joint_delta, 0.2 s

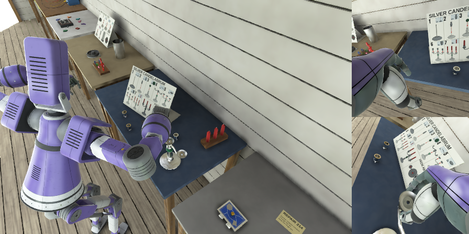R joints 66 113 -44 128 116 -46 -21, 355 -342 200, -2 -2 -100, 80 59 -3, 46, tips 15 15 125, 23 76 125, 6 77 125, -10 40 65. L joints 66 108 -29 139 92 -50 57, 381 264 252, 4 -34 -94, -100 -9 -1, 37, tips 15 -11 124, 15 -82 125, 6 -44 74, -10 -40 66. Torso joints 444. Base. Camera -294 -773 1035, 64 32 -70, 43 -90 -1

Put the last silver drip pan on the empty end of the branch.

R497499491502493510499498t500501500i500500500m500500500r500500500 Lt500500500i500500500m500500500r500499499 B500500500
